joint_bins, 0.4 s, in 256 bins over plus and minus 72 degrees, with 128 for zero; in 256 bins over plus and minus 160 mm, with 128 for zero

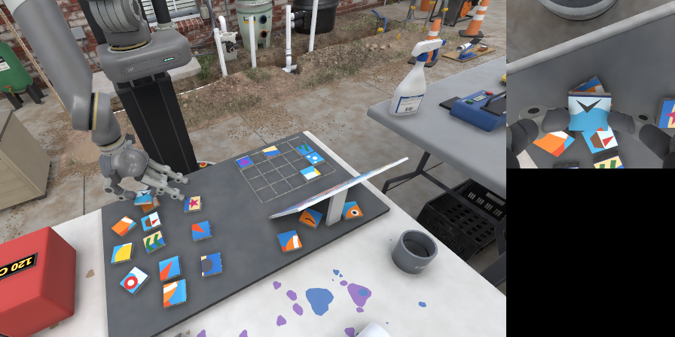R joints 31 43 12 120 -27 22 -71, 486 -141 57, 1 3 -100, 43 90 3, 39, tips 0 -34 158, 30 119 162, 0 28 161, -30 115 165. Torso joints 812. Base. Camera 1075 -62 590, -66 30 -69, 48 87 -8

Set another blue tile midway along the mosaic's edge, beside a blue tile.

91 126 113 125 157 127 190 41 128 128 128 128 128 128 128 128 128 128 128 128 128 128 128 128
